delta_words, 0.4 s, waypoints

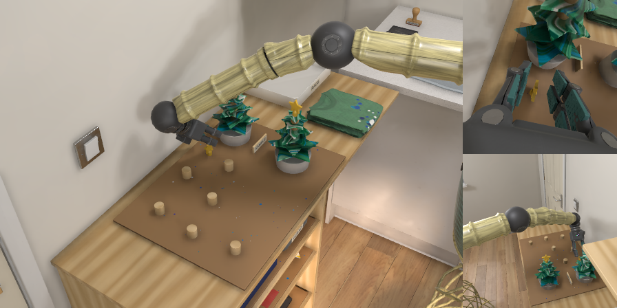R -104 1061 1332, 43 72 55, 78 1 -63, 40. Camera 1151, -2 65 76, 100 3 0

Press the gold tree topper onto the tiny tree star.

R right 1 down 30 away 3 ccw 1
